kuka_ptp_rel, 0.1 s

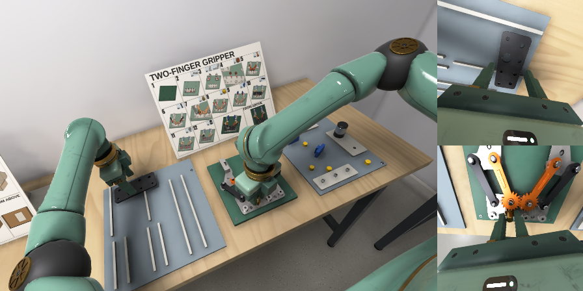R joints 110 8 -110 103 120 -83 100, 409 17 41, 0 0 -100, 28 -96 0, 18. L joints 81 36 -60 55 112 -117 -36, 624 336 43, 0 -11 -99, 100 0 0, 64. Torso joints 285. Base. Camera 161 178 556, 67 -20 -72, -39 -92 -10

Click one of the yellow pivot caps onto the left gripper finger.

R: PTP_REL {A1 1.04, A2 -0.01, A3 0.51, A4 0.12, A5 1.38, A6 -0.56, A7 0.04}
L: PTP_REL {A1 -0.02, A2 0.06, A3 0.01, A4 0.08, A5 0.02, A6 0.01, A7 0.01}
